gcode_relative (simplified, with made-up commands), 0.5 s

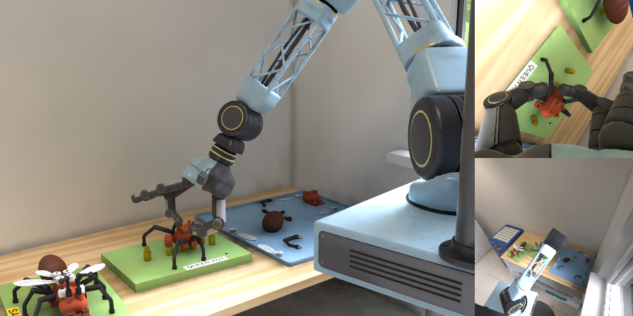R 667 73 886, 27 41 -87, 81 38 44, 16, tips 0 -21 158, 30 124 158, 0 19 160, -30 124 157. Camera -353 921 1361, 69 -69 -23, -71 -70 -2

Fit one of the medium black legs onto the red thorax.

G91 G1 X-29.7 Y-117.2 Z-5.7 A-3.5 B6.4 C-10.6 S17.0
